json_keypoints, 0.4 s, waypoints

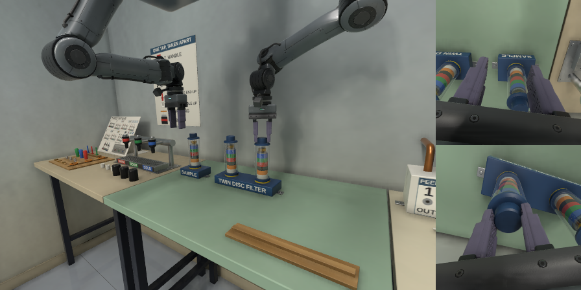R 336 -46 999, 0 0 -100, -45 89 0, 35. L 218 274 1052, 0 0 -100, 14 99 0, 53. Base. Camera -367 -381 1130, 78 60 -19, 60 -80 -4
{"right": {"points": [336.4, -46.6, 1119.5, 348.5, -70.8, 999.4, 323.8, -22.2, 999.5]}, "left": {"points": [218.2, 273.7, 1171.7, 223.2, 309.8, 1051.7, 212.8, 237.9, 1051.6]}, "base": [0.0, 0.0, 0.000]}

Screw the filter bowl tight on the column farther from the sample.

{"right": {"points": [337.3, -45.7, 1119.4, 336.5, -78.7, 999.4, 337.8, -12.2, 999.5]}, "left": {"points": [218.5, 273.8, 1171.9, 223.5, 309.9, 1051.9, 213.1, 238.0, 1051.8]}, "base": [0.1, 0.0, 0.000]}
